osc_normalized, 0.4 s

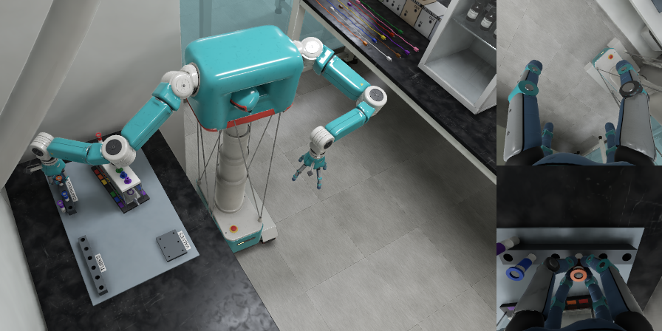R -11 -775 66, 0 1 -100, -76 65 1, 11, tips 0 -13 124, 12 0 125, 0 12 125, -13 0 125. L 394 138 152, 0 0 -100, 0 -100 0, 126, tips 0 73 123, 73 0 123, 0 -73 123, -73 0 123. Base. Camera 1141 -642 1483, -52 33 -79, 44 89 9

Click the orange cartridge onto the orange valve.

[0.004, 0.070, 0.335, 0.000, 0.003, 0.027, 1.00, 0.000, 0.122, -0.095, -0.194, 0.000, -0.156, 0.000, -0.179, -0.162, 0.199, 0.000, -0.151, 0.000, 0.000, 0.000, 0.000, 0.000, 0.000, -1.00, 0.000, 0.000, 0.000, 0.000, 0.000, 0.000, 0.000, 0.000, 0.000, 0.000, 0.000, 0.000, 0.000, 0.000, 0.000]
